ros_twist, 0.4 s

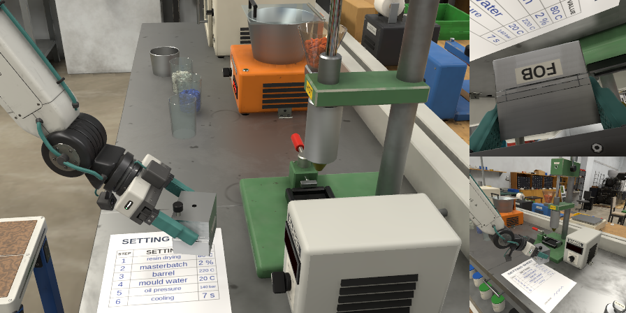R 126 -569 73, -18 -80 -57, 98 -22 0, 80. Camera -528 -565 569, 86 -9 -50, -10 -99 0

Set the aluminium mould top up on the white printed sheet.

twist: {linear: {x: -0.087, y: 0.095, z: -0.084}, angular: {x: -0.01, y: 0.01, z: -0.15}}
gripper: {position: 0.070}
